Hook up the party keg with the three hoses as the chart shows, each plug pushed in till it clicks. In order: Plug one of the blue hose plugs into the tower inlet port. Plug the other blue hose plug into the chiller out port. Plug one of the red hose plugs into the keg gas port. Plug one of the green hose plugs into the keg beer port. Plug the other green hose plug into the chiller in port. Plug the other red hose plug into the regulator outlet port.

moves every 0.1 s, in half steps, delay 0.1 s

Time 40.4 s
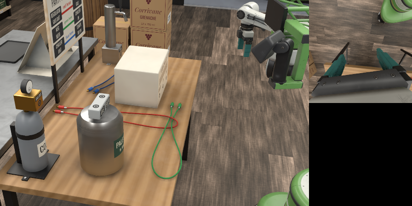C531 R624705729500600500512500401094e672657658

hold
R506496501
R517490503
R536478505
R557468507
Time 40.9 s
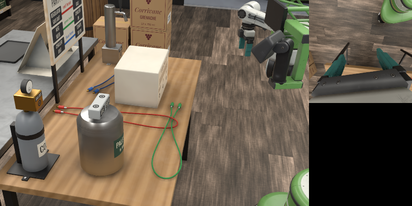C531 R626703729500600500512500401094e672656658

R573460507
R582456509
R577458508e521472485
R565464509e516468488
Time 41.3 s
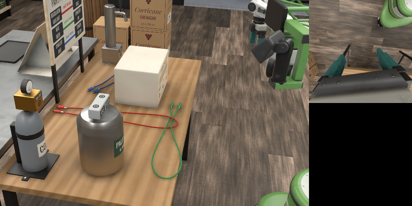C531 R642695731500600500512500401094e677653655

R548472506e509478494
R531482504
R516492501
hold
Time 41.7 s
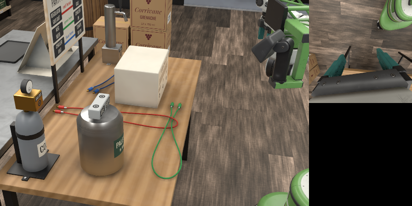C531 R651690732500600500512500401094e680648653

hold
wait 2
R500500500 B502500499
B506500498
B510500497
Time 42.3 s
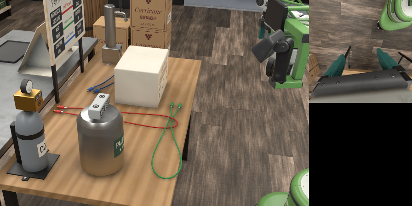C531 R651690732500600500512500401094e680648653

B514501496
B518501495
B521501494
B524501493
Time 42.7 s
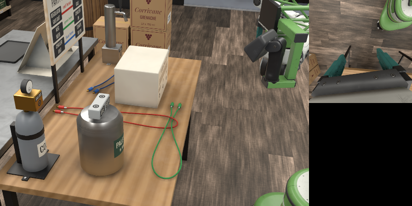C531 R647690732500600500511500401094e674648652

B528501492
B532501490
B535501489
B538501489
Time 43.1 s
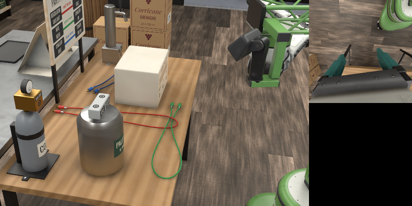C531 R638690732500600500508500400094e664648651

B540501489
B543502488
B545502486
B546501486
